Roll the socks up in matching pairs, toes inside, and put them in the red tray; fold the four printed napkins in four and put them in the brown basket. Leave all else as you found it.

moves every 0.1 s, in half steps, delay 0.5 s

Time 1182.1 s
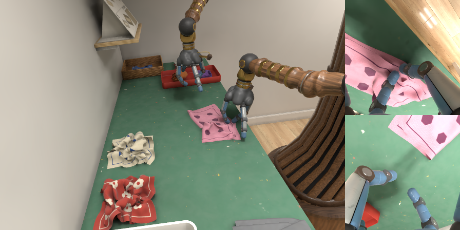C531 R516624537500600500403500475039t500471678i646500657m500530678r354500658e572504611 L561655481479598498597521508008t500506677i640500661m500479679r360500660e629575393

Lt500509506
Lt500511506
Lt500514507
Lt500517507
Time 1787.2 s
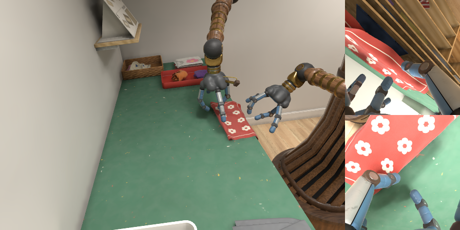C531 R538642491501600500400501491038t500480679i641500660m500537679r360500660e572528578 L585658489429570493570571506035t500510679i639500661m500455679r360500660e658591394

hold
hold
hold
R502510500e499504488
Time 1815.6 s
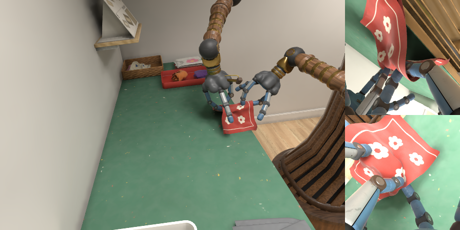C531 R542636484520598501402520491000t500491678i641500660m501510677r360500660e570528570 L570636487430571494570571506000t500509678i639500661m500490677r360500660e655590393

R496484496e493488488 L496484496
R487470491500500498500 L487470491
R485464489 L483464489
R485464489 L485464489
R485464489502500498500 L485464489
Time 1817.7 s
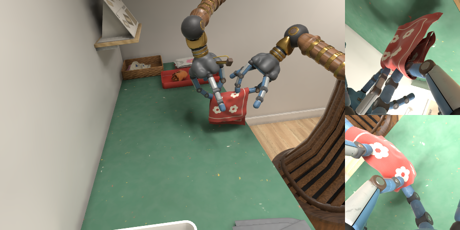C531 R530609462526597502404526491000t500491678i641500660m501510677r360500660e566515546 L557609464429571494570571506000t500509678i639500661m500490677r360500660e655583379

R502494496 L502494494
hold
hold
hold
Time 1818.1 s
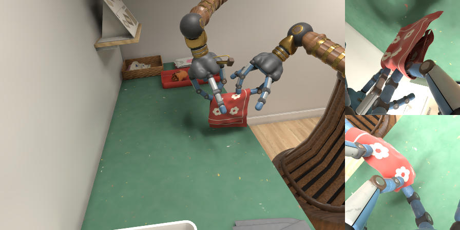C531 R528605453526597502404526491000t500491678i641500660m501510677r360500660e567513537 L556606456429571494570571506000t500509678i639500661m500490677r360500660e657579373

hold
hold
hold
hold
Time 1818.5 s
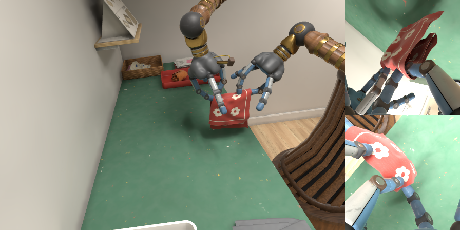C531 R528605452525597502404526491000t500491678i641500660m501510677r360500660e567512536 L556605455429571494570571506000t500509678i639500661m500490677r360500660e657579372

hold
hold
hold
hold
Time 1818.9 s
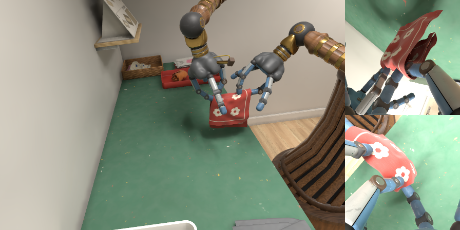C531 R528605452525597502404526491000t500491678i641500660m501510677r360500660e567512536 L556605454429571494570571506000t500509678i639500661m500490677r360500660e657579372

hold
hold
hold
hold
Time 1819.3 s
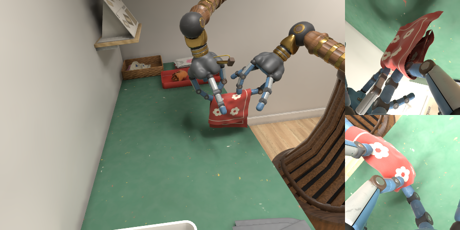C531 R528605452525597502404526491000t500491678i641500660m501510677r360500660e567512536 L556605455429571494570571506000t500509678i639500661m500490677r360500660e657579372

hold
hold
hold
hold
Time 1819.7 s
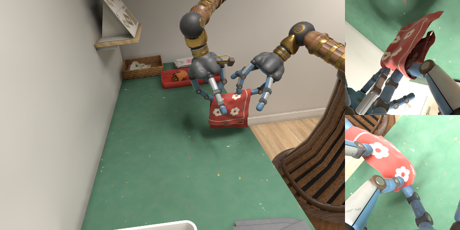C531 R528605452525597502404526491000t500491678i641500660m501510677r360500660e567512536 L556605455429571494570571506000t500509678i639500661m500490677r360500660e657579372

hold
hold
hold
hold
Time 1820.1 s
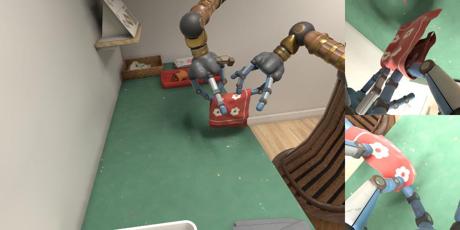C531 R528605452525597502404526491000t500491678i641500660m501510677r360500660e567512536 L556605455429571494570571506000t500509678i639500661m500490677r360500660e657579372

hold
hold
hold
hold
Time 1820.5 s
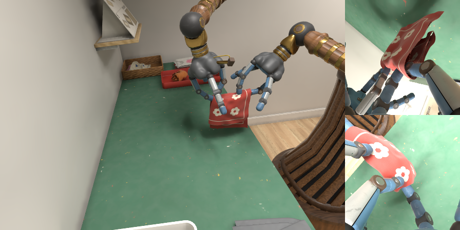C531 R528605452525597502404526491000t500491678i641500660m501510677r360500660e567512536 L556605455429571494570571506000t500509678i639500661m500490677r360500660e657579372

hold
hold
hold
hold
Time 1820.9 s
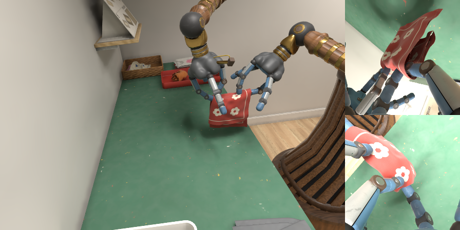C531 R528605452525597502404526491000t500491678i641500660m501510677r360500660e567512536 L556605455429571494570571506000t500509678i639500661m500490677r360500660e657579372

R503510516 L501510514
R502522528 L500522526
R498526532 L498526532
R498522532 L498526534
R498520538 L501522540
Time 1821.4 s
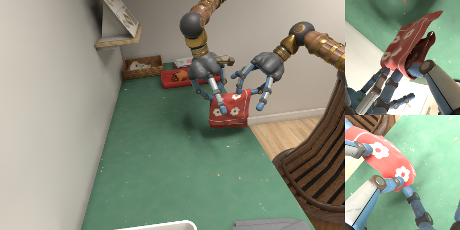C531 R528605452525597502404526491000t500491678i641500660m501510677r360500660e567512536 L556605455429571494570571506000t500509678i639500661m500490677r360500660e657579372

R499518546 L499520544
R499518550 L497516550
R497516552e498508532 L497516550
R497516552e498504530 L499516550
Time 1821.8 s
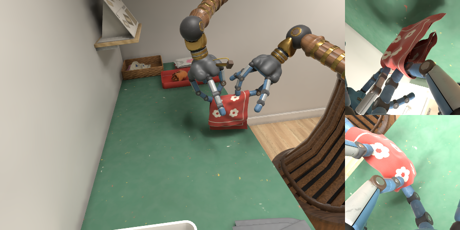C531 R528610457525597502404526491000t500491678i641500660m501510677r360500660e567516541 L555610460429571494570571506000t500509678i639500661m500490677r360500660e656582377

R497516550e498504528 L499518550
R497516548e502512530 L497516548
R497514548e502512528 L497514546
R497514546 L499514546
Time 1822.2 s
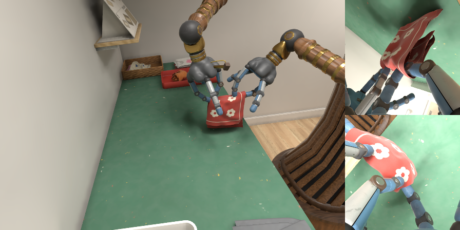C531 R527614467525597502404525491000t500491678i641500660m501510677r360500660e566518550 L554615469430571494570571506000t500509678i639500661m500490677r360500660e653586386

R499514544 L499514546
R499514546 L499514546
R497514546 L497514544
R497514546502500500500 L497514546
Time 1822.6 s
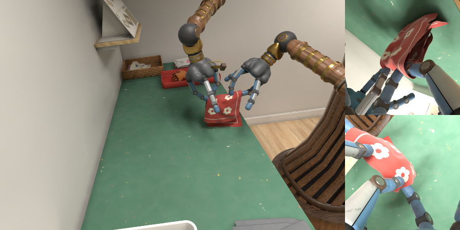C531 R526618478525597502404525491000t500491678i641500660m501510677r360500660e566519559 L553619480430571493571571506000t500509678i639500661m500490677r360500660e652591396

R497514544e503504520 L499512546
R497514548e504502524 L499514548e497510548
R497514550e506506528 L497514550e497508550
R497514552e508508530 L497514552e497506552
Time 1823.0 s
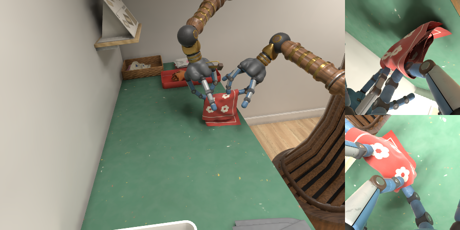C531 R525622488525597502404525491000t500491678i641500660m501510677r360500660e568521567 L553622490430571494571571506000t500509678i639500661m500490677r360500660e652594407

R497514552e508510528 L499514552e491504547
R497514552e508510526 L499516552
R497516550e510510525 L497516550
R497516542e507510518 L497516542
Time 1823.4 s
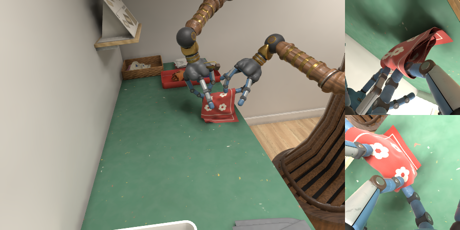C531 R524625498525597502404526491000t500491678i641500660m501510677r360500660e569522574 L551626501430571493571571506000t500509678i639500661m500490677r360500660e652596418

R498520536e507512512 L496518536
R500520532e507512510 L498518532
R498520532e506512508 L500520532
R498520532e506512506 L500520532
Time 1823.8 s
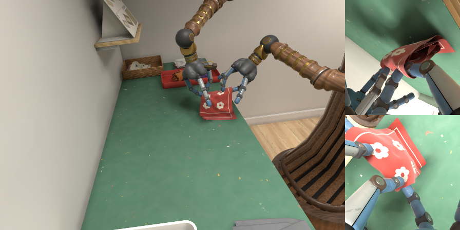C531 R523629510526597502404526491000t500491678i641500660m501510677r360500660e571523582 L551630512430571493571570506000t500509678i639500661m500490677r360500660e649597428

R500520530 L498520532
R500520532 L498520532
R498520532 L498520530
R498518528 L500518528
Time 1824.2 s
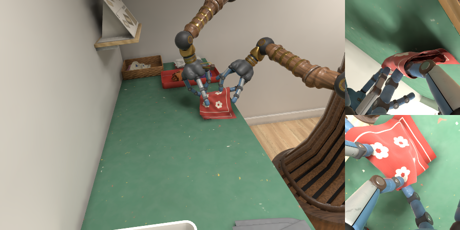C531 R522634518526597502404526491000t500491678i641500660m501510677r360500660e573525586 L550634521430571493570571506000t500509678i639500661m500490677r360500660e643595432

R500518524 L502516526
R502516524 L500516524
R500516526 L500516524
R500516526e502508500 L502516524
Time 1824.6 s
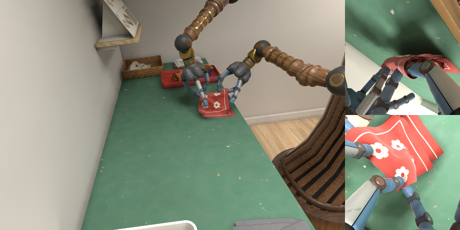C531 R522639526526597502404526491000t500491678i641500660m501510677r360500660e575528589 L549639528429570493570571506000t500509678i639500661m500490677r360500660e638592437

R502516524e502506500 L500516524
R500514524e504508500 L500514524
R500514526e504510500 L500514524
R500512526 L500512526
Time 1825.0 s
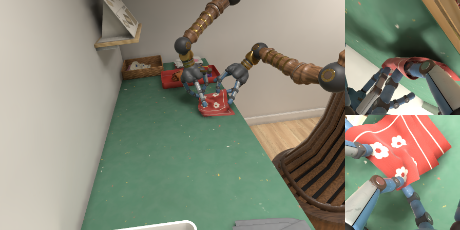C531 R521643532526597502404526491000t500491678i641500660m501510677r360500660e576530591 L549644534429570493570571506000t500509678i639500661m500490677r360500660e634591442

R500510524 L500510526
R501506514 L501506516
hold
hold
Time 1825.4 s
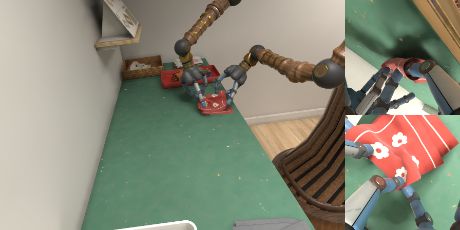C531 R521647538526597502404526491000t500491678i641500660m501510677r360500660e577531592 L548648540429570493570571506000t500509678i639500661m500490677r360500660e631588447

R502496498
hold
hold
R502498498
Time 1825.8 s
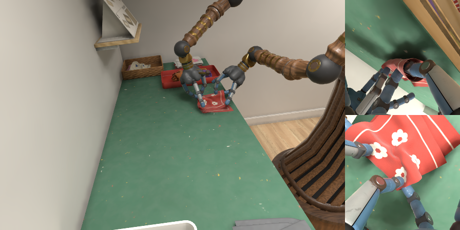C531 R520650542526597502404526491000t500491678i641500660m501510677r360500660e578533594 L548650545429570493570571506000t500509678i639500661m500490677r360500660e629587451

hold
hold
R502496498
hold
